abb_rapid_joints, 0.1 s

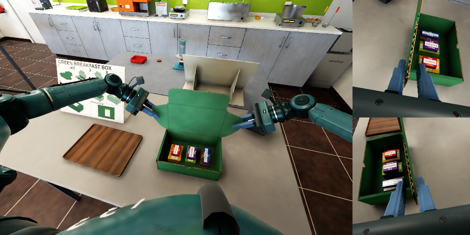R joints 69 45 -82 76 130 -57 -81, 536 -133 179, 3 80 -60, 100 0 4, 20. L joints 70 50 -85 74 135 -61 -87, 530 189 176, 3 -79 -61, -100 -1 -3, 20. Torso joints 492. Base. Head 12 45. Camera 109 17 602, 69 15 -71, 21 -98 0
T_ROB_R: MoveAbsJ [68.9,45.0,-82.4,76.0,129.9,-57.3,-81.0], vmax, fine, tool0;
T_ROB_R: g_MoveTo 19.9;
T_ROB_L: MoveAbsJ [70.3,50.5,-85.3,74.2,134.9,-61.1,-87.3], vmax, fine, tool0;
T_ROB_L: g_MoveTo 20.3;
Set_torso [491.8];
Set_base [0.0,0.0,0.0];
Set_head [12.1,45.0];

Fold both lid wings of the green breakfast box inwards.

T_ROB_R: MoveAbsJ [68.8,45.0,-82.4,76.0,129.9,-57.3,-81.0], vmax, fine, tool0;
T_ROB_L: MoveAbsJ [70.3,50.4,-85.2,74.1,134.9,-61.2,-87.4], vmax, fine, tool0;
Set_base [-0.2,0.1,0.0];
Set_head [11.9,44.9];
